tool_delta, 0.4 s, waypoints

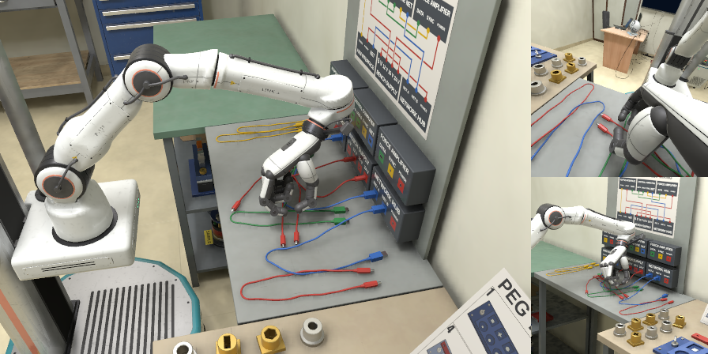R 41 732 780, 9 92 -38, -98 1 -21, 4, tips 24 48 155, 25 86 157, 8 61 105, -14 57 94, -30 56 84. Base. Camera 775, -2 62 78, 100 3 0

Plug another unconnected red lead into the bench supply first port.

R492489541499500501501t500501500i500500500m500500500r500501499l500500500 B500500500
